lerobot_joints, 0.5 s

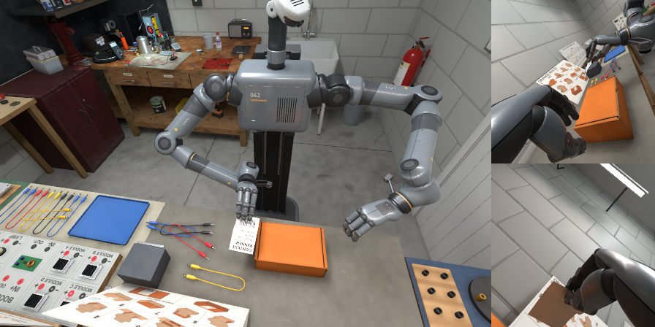R joints 33 50 -83 115 -70 -82 105, 497 -55 183, 93 -1 -36, 36 14 92, 0, tips 17 38 123, 24 50 125, 6 52 123, -12 46 120. L joints -3 87 -6 115 134 -43 -62, 489 277 157, 17 -34 -93, -44 82 -38, 31, tips 17 -23 123, 26 -71 125, 6 -70 124, -15 -71 121. Torso joints 721. Base. Camera 907 23 831, -70 -13 -70, -14 99 -4
{"right_j1.pos": 32.6, "right_j2.pos": 50.0, "right_j3.pos": -82.7, "right_j4.pos": 115.4, "right_j5.pos": -70.2, "right_j6.pos": -82.2, "right_j7.pos": 104.9, "right_grip.pos": 0, "right_thumb_x.pos": 16.6, "right_thumb_y.pos": 38.4, "right_thumb_z.pos": 123.5, "right_index_x.pos": 23.8, "right_index_y.pos": 50.4, "right_index_z.pos": 124.9, "right_middle_x.pos": 5.6, "right_middle_y.pos": 51.8, "right_middle_z.pos": 123.2, "right_ring_x.pos": -12.5, "right_ring_y.pos": 45.7, "right_ring_z.pos": 120.1, "left_j1.pos": -2.7, "left_j2.pos": 87.1, "left_j3.pos": -5.8, "left_j4.pos": 115.1, "left_j5.pos": 134.0, "left_j6.pos": -42.9, "left_j7.pos": -62.4, "left_grip.pos": 33, "left_thumb_x.pos": 16.8, "left_thumb_y.pos": -22.6, "left_thumb_z.pos": 123.4, "left_index_x.pos": 25.7, "left_index_y.pos": -70.7, "left_index_z.pos": 124.6, "left_middle_x.pos": 5.6, "left_middle_y.pos": -70.3, "left_middle_z.pos": 124.2, "left_ring_x.pos": -14.7, "left_ring_y.pos": -70.8, "left_ring_z.pos": 120.7, "t1.pos": 720.6, "forward.pos": 0.0, "left.pos": 0.0, "turn_left.pos": 0.0}

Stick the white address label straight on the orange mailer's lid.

{"right_j1.pos": 35.0, "right_j2.pos": 30.5, "right_j3.pos": -84.7, "right_j4.pos": 102.2, "right_j5.pos": -72.2, "right_j6.pos": -85.4, "right_j7.pos": 99.5, "right_grip.pos": 0, "right_thumb_x.pos": 18.1, "right_thumb_y.pos": 48.8, "right_thumb_z.pos": 119.9, "right_index_x.pos": 22.8, "right_index_y.pos": 43.5, "right_index_z.pos": 122.2, "right_middle_x.pos": 5.6, "right_middle_y.pos": 47.9, "right_middle_z.pos": 121.6, "right_ring_x.pos": -12.6, "right_ring_y.pos": 45.9, "right_ring_z.pos": 120.4, "left_j1.pos": -2.6, "left_j2.pos": 87.0, "left_j3.pos": -6.0, "left_j4.pos": 115.2, "left_j5.pos": 133.9, "left_j6.pos": -42.8, "left_j7.pos": -62.3, "left_grip.pos": 32, "left_thumb_x.pos": 16.8, "left_thumb_y.pos": -22.5, "left_thumb_z.pos": 123.6, "left_index_x.pos": 25.6, "left_index_y.pos": -70.6, "left_index_z.pos": 124.6, "left_middle_x.pos": 5.6, "left_middle_y.pos": -70.5, "left_middle_z.pos": 124.3, "left_ring_x.pos": -15.2, "left_ring_y.pos": -70.7, "left_ring_z.pos": 120.7, "t1.pos": 721.5, "forward.pos": 0.0, "left.pos": 0.0, "turn_left.pos": 0.0}
